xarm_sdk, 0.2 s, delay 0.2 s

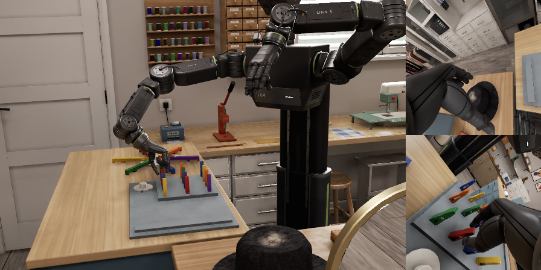R 495 -245 73, 7 26 -96, -75 66 12, 11, tips 12 23 105, 13 56 106, 5 36 63, -8 34 56, -18 33 50. L 538 184 395, 0 0 -100, -100 0 0, 81, tips 13 10 103, 18 -89 104, 3 -90 105, -11 -90 102, -24 -88 86. Base. Camera 1495 783 557, -74 -62 -24, -63 77 -4
right.set_servo_cartesian([494.8, -245.4, 72.7, 172.7, 13.8, -133.1])
right.set_gripper_position(117)
right.move_thumb(12.2, 22.7, 104.8)
right.move_index(12.5, 56.4, 105.6)
right.move_middle(5.5, 36.3, 62.5)
right.move_ring(-8.3, 33.7, 55.9)
right.move_little(-17.9, 32.8, 50.1)
left.set_servo_cartesian([538.3, 183.7, 395.0, 179.9, 0.0, -90.0])
left.set_gripper_position(850)
left.move_thumb(12.6, 10.4, 103.3)
left.move_index(17.7, -89.0, 104.3)
left.move_middle(3.3, -89.5, 105.2)
left.move_ring(-10.5, -90.1, 102.1)
left.move_little(-23.7, -87.9, 85.7)
base.move(0.0, 0.0, 0.0)

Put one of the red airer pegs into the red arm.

right.set_servo_cartesian([495.2, -245.7, 61.8, 173.2, 13.8, -133.2])
right.set_gripper_position(118)
right.move_thumb(12.3, 22.5, 104.8)
right.move_index(12.3, 56.8, 105.6)
right.move_ring(-8.3, 33.7, 56.4)
right.move_little(-17.3, 32.8, 49.6)
left.set_servo_cartesian([538.0, 183.8, 395.2, 179.9, 0.0, -90.0])
base.move(0.1, 0.0, 0.0)
